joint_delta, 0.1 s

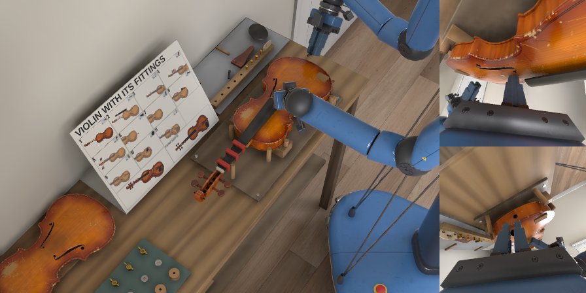R joints 55 -1 98 38 -111 -82, 349 -375 951, 31 56 -77, -65 72 26, 13. L joints -36 12 80 36 -61 -55, 454 -193 956, 11 -71 -70, 99 15 1, 0. Torso joints 820. Base. Camera 614 979 2378, 2 -57 -82, -100 0 -2

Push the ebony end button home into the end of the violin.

R524496472490493359487 L500505484497500500500 B500500500
